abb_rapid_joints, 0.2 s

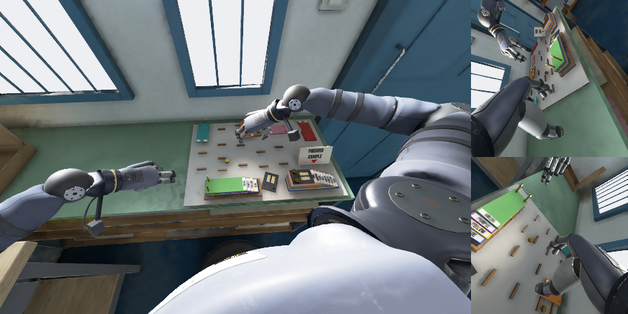R joints 68 74 -77 120 87 -47 -35, 470 -248 140, 24 -9 -97, 32 95 -1, 72, tips 15 3 125, 24 90 126, 6 90 125, -10 41 66, -21 39 60. L joints 60 61 -77 124 81 -40 -46, 437 119 109, 38 -11 -92, 10 99 -8, 72, tips 15 -3 124, 24 -90 125, 6 -90 126, -10 -40 66, -21 -39 60. Torso joints 697. Base. Head -23 55. Camera 117 -28 598, 53 -22 -82, -39 -92 0
T_ROB_R: MoveAbsJ [67.6,74.5,-76.9,119.5,87.5,-47.1,-34.8], vmax, fine, tool0;
T_ROB_R: g_MoveTo 71.7;
T_ROB_R: Set_thumb [14.9,3.2,124.6];
T_ROB_R: Set_index [24.2,89.9,125.5];
T_ROB_R: Set_middle [6.0,89.8,125.5];
T_ROB_R: Set_ring [-9.7,40.5,66.3];
T_ROB_R: Set_little [-21.0,39.3,59.9];
T_ROB_L: MoveAbsJ [59.7,61.5,-77.3,123.8,80.6,-40.3,-46.1], vmax, fine, tool0;
T_ROB_L: g_MoveTo 71.6;
T_ROB_L: Set_thumb [14.5,-3.1,124.4];
T_ROB_L: Set_index [23.8,-89.5,125.3];
T_ROB_L: Set_middle [6.1,-89.8,125.5];
T_ROB_L: Set_ring [-9.8,-40.1,65.8];
T_ROB_L: Set_little [-21.5,-38.7,59.7];
Set_torso [697.3];
Set_base [0.0,0.0,0.0];
Set_head [-22.9,54.9];

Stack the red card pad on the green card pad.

T_ROB_R: MoveAbsJ [63.8,81.6,-76.6,122.4,72.5,-37.8,-12.4], vmax, fine, tool0;
T_ROB_R: Set_thumb [14.8,3.4,124.6];
T_ROB_R: Set_index [24.2,89.5,125.5];
T_ROB_R: Set_middle [6.0,90.0,125.5];
T_ROB_R: Set_ring [-9.7,40.5,66.5];
T_ROB_R: Set_little [-21.6,39.2,59.3];
T_ROB_L: Set_thumb [14.6,-3.4,124.4];
T_ROB_L: Set_index [23.7,-89.6,125.3];
T_ROB_L: Set_middle [6.0,-89.9,125.5];
T_ROB_L: Set_ring [-9.8,-40.1,65.5];
T_ROB_L: Set_little [-21.3,-38.7,59.7];
